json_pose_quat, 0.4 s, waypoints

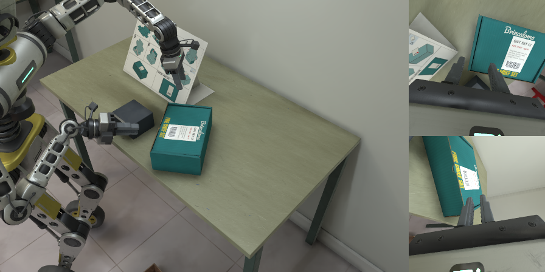R 405 23 940, 89 37 -28, 31 -2 95, 14. L 533 234 992, 20 -1 -98, -5 -100 0, 48. Base. Camera 747 -854 1818, -8 70 -71, 99 11 -1
{"right": {"position": [0.405, 0.023, 0.940], "rotation": [0.298, 0.487, 0.635, 0.521], "gripper": 0.014}, "left": {"position": [0.533, 0.234, 0.992], "rotation": [0.001, 0.994, -0.026, 0.103], "gripper": 0.048}, "base": [0.000, 0.000, 0.000]}

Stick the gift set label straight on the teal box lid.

{"done": true}
